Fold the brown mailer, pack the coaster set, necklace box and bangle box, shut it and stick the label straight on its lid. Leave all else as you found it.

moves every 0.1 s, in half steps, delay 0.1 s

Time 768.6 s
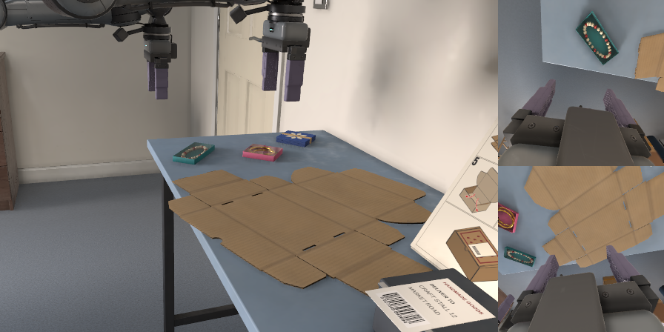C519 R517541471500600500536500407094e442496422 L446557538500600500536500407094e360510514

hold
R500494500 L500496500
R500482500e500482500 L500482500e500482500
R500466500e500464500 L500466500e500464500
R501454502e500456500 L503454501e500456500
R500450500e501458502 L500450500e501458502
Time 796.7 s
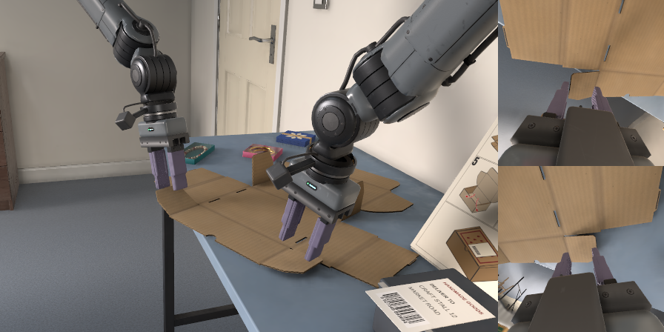C519 R525588407484597516571523433048e562470343 L467589462516597484571477433053e401473502

R501516502 L499516503
hold
R500500500
hold
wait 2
R493498505 L506498493e509502505
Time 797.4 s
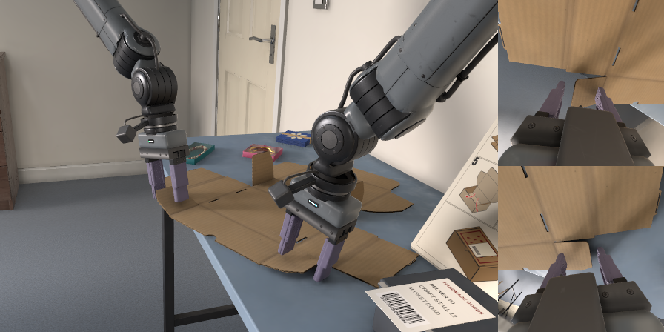C519 R526593406485598514571521433060e561472345 L466593462515598486572479433060e402475500

R489498511 L511498489e510504503
R488498513503500501500 L515498488497500499500
R487494511503500503500 L513494489497500497500
R487482510505500507500 L513482489495500493500
R487468511508500510500 L511468489492500490500
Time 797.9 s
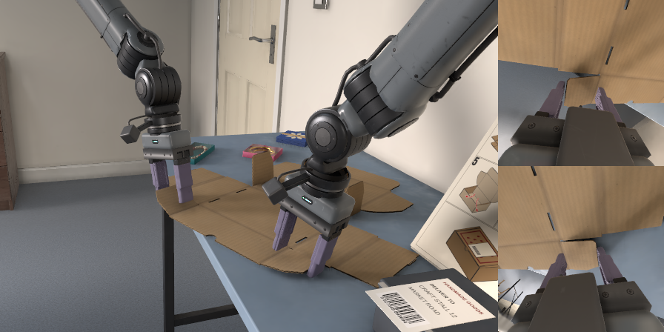C519 R523592409484597515571522433060e560473346 L469592459517597484571477434060e404476500

R484466515511500511500 L515466488489500489500
R484470515511500511500 L512472487490500491500
R489480511507500508500 L509482490493500494500
R495492504 L505490496497500497500
hold
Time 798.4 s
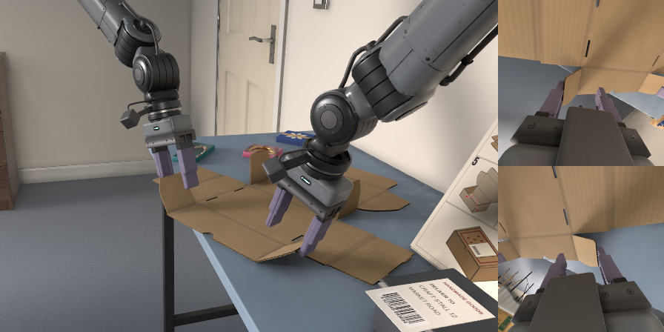C519 R520585412476594523569533435060e562470342 L472585456524594477569467436060e400473502

L500500500499500498500
hold
hold
R494490507503500501500
R487480511 L502500499499500498500
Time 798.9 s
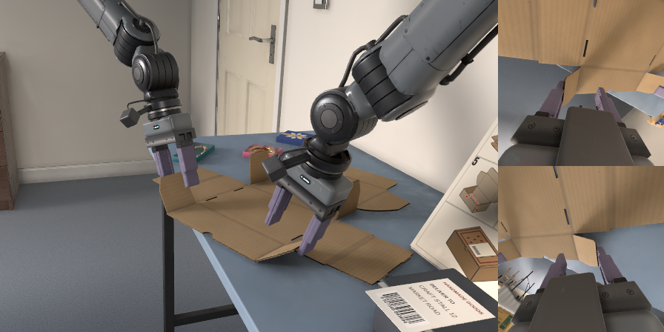C519 R520584412476594523568534435060e562470342 L472584456525594476569466436060e400473503

R486480514501500502500 L502498499
R486482514501500504500 L502496499497500499500
R487484516 L509492494
R486486514e505500507 L515488490499500498500
R484486515503500501500 L518486486499500498500
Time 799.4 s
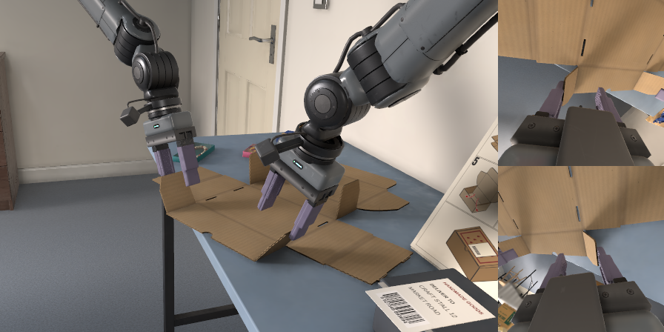C519 R516579415474593525568536436060e562469342 L473583456526593475568464436060e400473503

R484490515 L516488487497500499500
R485500512501500502500 L513492489
R489508511 L510494492
R493512509 L506496493
R492512507 L504498494
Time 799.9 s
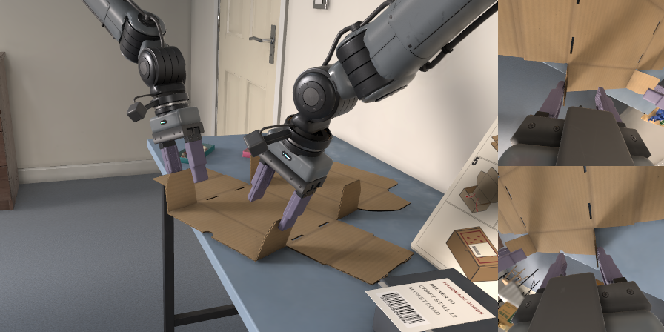C519 R513578419473593526567537436060e562471344 L477581453527593474568463437060e401474502

R494508507 L503498497
R497506503
hold
R500500500
hold
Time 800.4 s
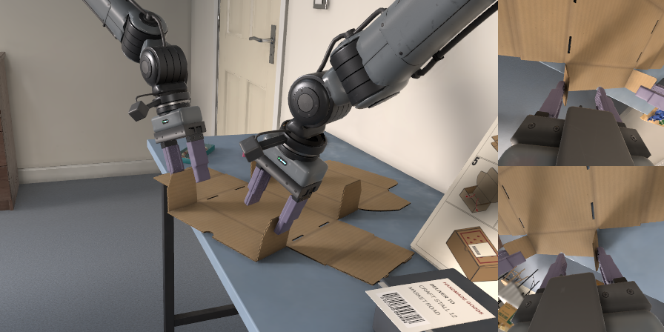C519 R511580420473593526567537436060e560472345 L478580452527593474568463437060e401474502

hold
R487512511500500500466 L512512487500500500466
R475524523 L525524475
R470530527 L530530471
R472534526 L527534476e536524477
R476540522 L522540480e535520480
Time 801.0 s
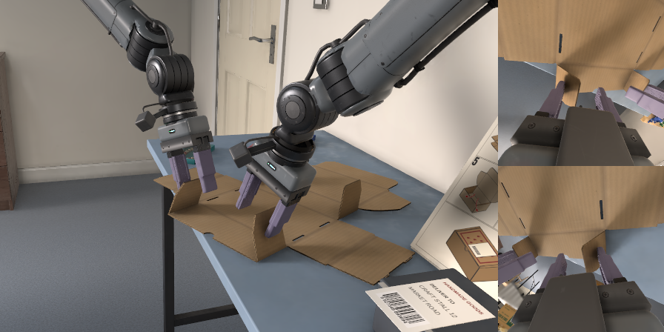C519 R507584424473593525567537436056e556476350 L482585448527593474568463437055e406478498

R485540517 L516540487
R492526507 L508526493
R498506501 L501506497
R503484497 L496484501499500498500
R511462489 L488462509
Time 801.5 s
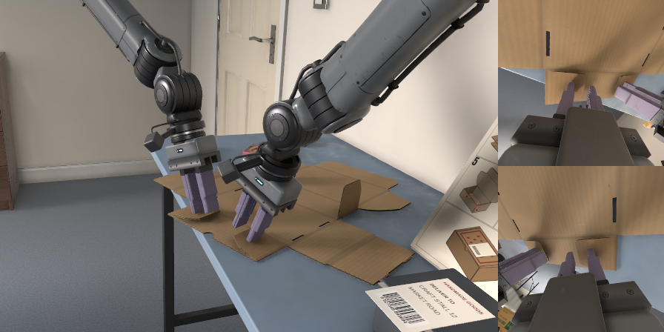C519 R504591427473593525567537436026e552480355 L485591445526593475568463437027e412481494

R523454476e536470466 L476454522
R534460467 L466460533
R543476462 L458476540
R542490460 L456490541
R528496474 L472496526
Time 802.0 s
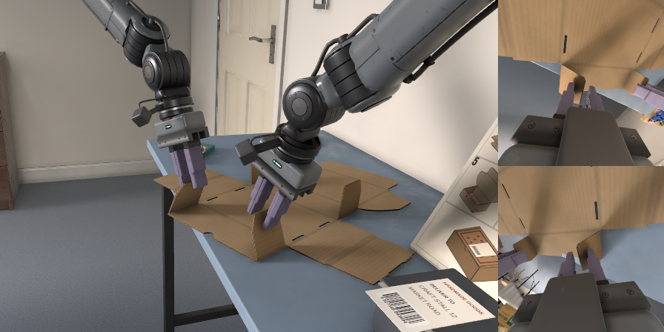C519 R511582420473593525567537436026e560473346 L478582452527593474568463437026e402475501

hold
hold
hold
hold
hold
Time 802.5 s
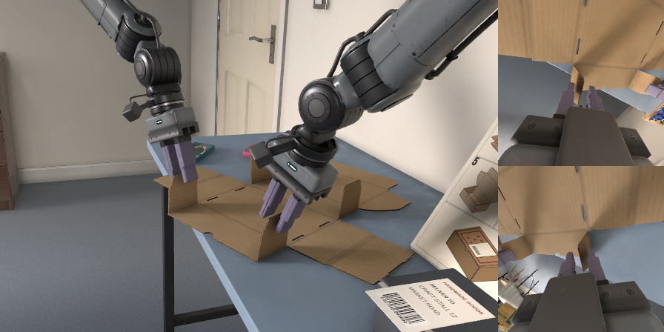C519 R515581417473593526567537436026e561471344 L475581455527593474568462437026e399472503

R500504500508502486504 L522502524500502515504e539510513
R501508502513504473500 L544504547501504530500e578522519
R502506499514506469500 L558504559501504534500
R502504499515508468500 L551506558501506536500
R497506499515506468500 L549508558501506536500
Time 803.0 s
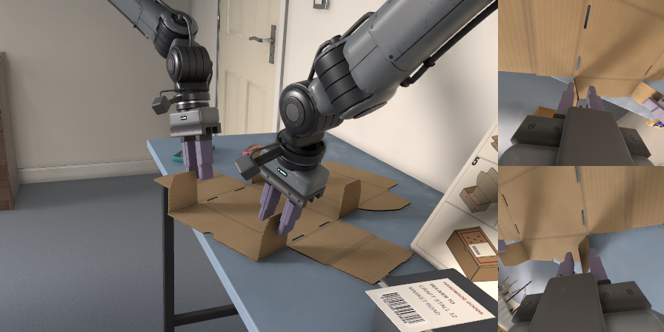C519 R515582418488594533571531437030e558472341 L482582463511596474572474435026e413476505

R499506498515506466500 L551510558501504536500
R502504499515508466500 L551510559501504534500
R501502497513508467500e450526515 L551508559499504530500
R499502498515506466500 L559504563499502520500
R500502500515506468500 L567500566
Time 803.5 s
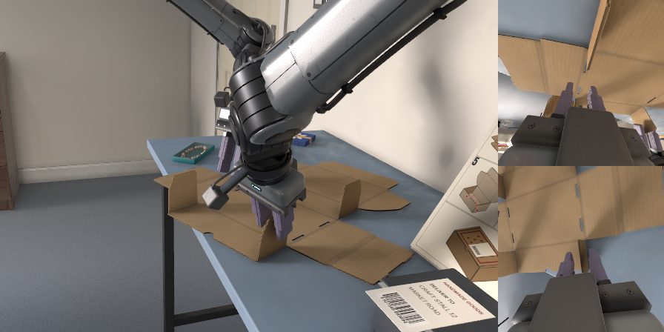C519 R515584417518587545574518435030e545478341 L496585479480595474573497432030e448479503

R497502499512506471500 L556500560
R500500500510506477500 L548502552
R499500498509504479500 L544502547
R501502497511504474500 L528500528
R499500498512506471500 L507500508
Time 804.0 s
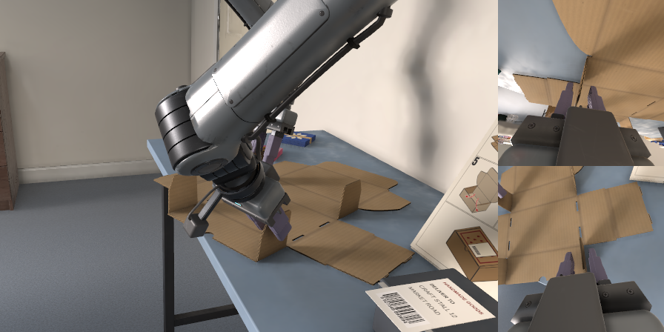C519 R515584417541574553574506433030e530483346 L511585495477594474573499432030e476469498

R491498499508504482500
R497500499503502492500
R506500500
R500500500500500500470 L501500502500500500470
L498500501
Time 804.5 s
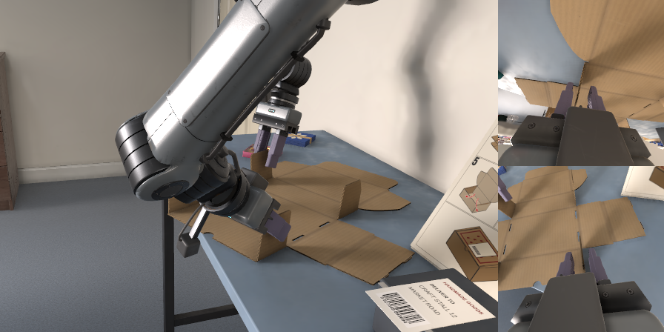C519 R515584417553564556573500432030e519486351 L513585496477594474573500432030e478468497

hold
hold
hold
hold
hold
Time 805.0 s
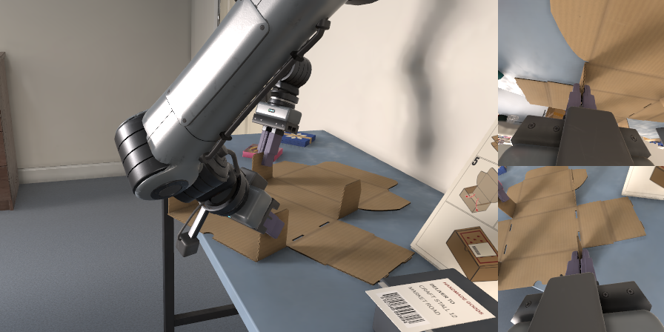C519 R515584417553564556573500432006e519485351 L512585496477594474573500432007e478468497

hold
R504498505488500509500 L498498501507500495500
R507494508479500519500e562492482 L497496499512500491500
R510494509476500522500e571488483 L494496496513500489500
R511494511475500525500 L495494493512500487500
R511494513473500525500 L495494493512500487500
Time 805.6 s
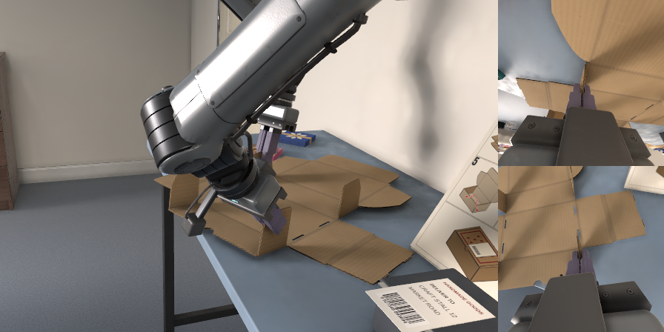C519 R516583418545576547573500431006e529484348 L512584495482597481573500431007e465472503

R512494515473500525500 L495496493512500487500
R513494516473502525500 L495496493512500487500
R513496516476502527500 L495496493513500489500
R513498516476500527500 L493496492513502489500
R515498516475500525500 L494496490512504487500
